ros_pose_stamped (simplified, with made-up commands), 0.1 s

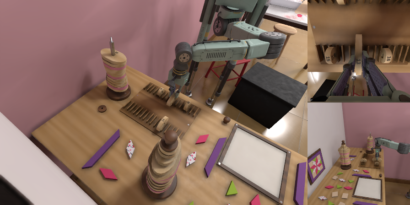R 698 -113 62, 0 0 -100, -17 -99 0, 15. Base. Camera 1310 16 695, -61 -24 -76, -43 90 6
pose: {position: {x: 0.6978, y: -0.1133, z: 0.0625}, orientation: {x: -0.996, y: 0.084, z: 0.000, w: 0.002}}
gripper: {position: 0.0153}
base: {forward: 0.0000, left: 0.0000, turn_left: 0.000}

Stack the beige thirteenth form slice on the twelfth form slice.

pose: {position: {x: 0.6978, y: -0.1133, z: 0.0665}, orientation: {x: -0.996, y: 0.084, z: -0.001, w: 0.001}}
gripper: {position: 0.0085}
base: {forward: 0.0002, left: 0.0000, turn_left: 0.000}
